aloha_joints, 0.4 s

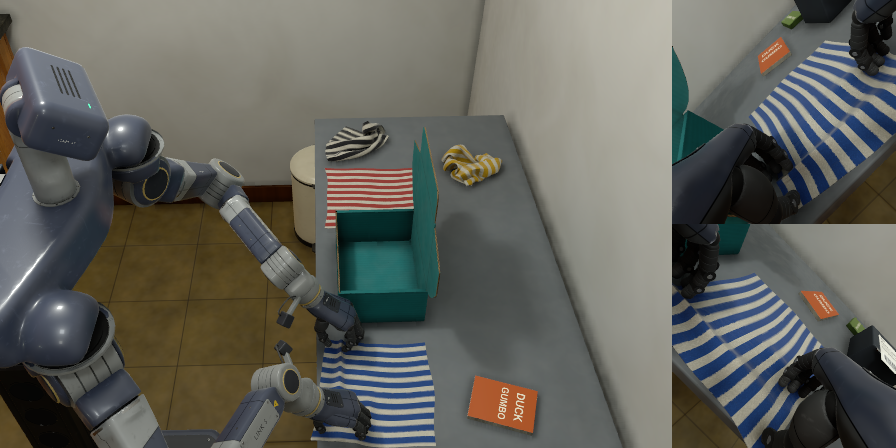R joints 45 57 -112 102 17 -61 68, 457 -83 820, 0 0 -100, 98 22 0, 51, tips 15 14 124, 21 79 125, 4 79 125, -13 80 122, -28 82 109. L joints 56 48 -108 104 16 -61 53, 457 113 821, 0 0 -100, -98 20 0, 26, tips 15 -28 123, 21 -66 125, 4 -73 125, -12 -66 122, -27 -68 109. Torso joints 609. Base. Camera 443 -788 2044, 1 72 -69, 100 -2 0
[0.978, 0.840, -1.885, 1.811, 0.285, -1.066, 0.926, 0.27, 0.015, -0.028, 0.123, 0.021, -0.066, 0.125, 0.004, -0.073, 0.125, -0.012, -0.066, 0.122, -0.027, -0.068, 0.109, 0.782, 0.990, -1.950, 1.784, 0.303, -1.061, 1.179, 0.53, 0.015, 0.014, 0.124, 0.021, 0.079, 0.125, 0.004, 0.079, 0.125, -0.013, 0.080, 0.122, -0.028, 0.082, 0.109, 0.609, 0.000, 0.000, 0.000]

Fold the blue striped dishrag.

[0.930, 0.873, -1.808, 1.829, 0.348, -1.118, 0.904, 0.40, 0.015, -0.020, 0.124, 0.021, -0.074, 0.125, 0.004, -0.075, 0.125, -0.012, -0.074, 0.122, -0.027, -0.076, 0.109, 0.769, 1.032, -1.893, 1.808, 0.373, -1.093, 1.144, 0.51, 0.015, 0.016, 0.124, 0.021, 0.078, 0.125, 0.004, 0.079, 0.126, -0.013, 0.079, 0.122, -0.027, 0.081, 0.109, 0.609, 0.000, 0.000, 0.000]
